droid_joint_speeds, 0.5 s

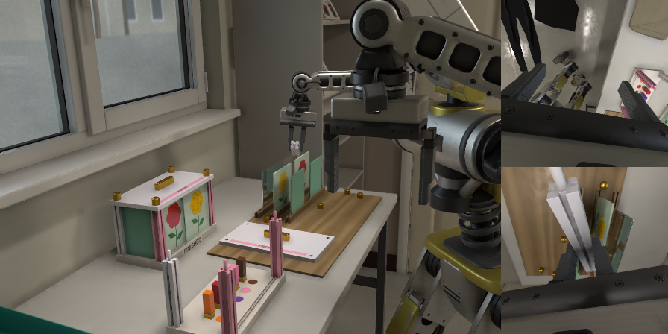R joints 73 127 -72 108 -81 85 -84, 178 -593 247, 8 -7 -99, 91 -40 10, 24. L joints 134 59 -102 99 -63 112 -92, 380 300 413, 0 0 -100, 71 -71 0, 110. Torso joints 398. Base. Camera 686 859 626, -23 -93 -28, -97 25 -4

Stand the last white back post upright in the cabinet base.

[0.03, -0.47, 0.14, -0.21, 0.46, -0.08, 0.38, 1.00, 0.00, 0.00, 0.00, 0.00, 0.00, 0.00, 0.00, 0.00, 0.000, 0.000, 0.000, 0.000]
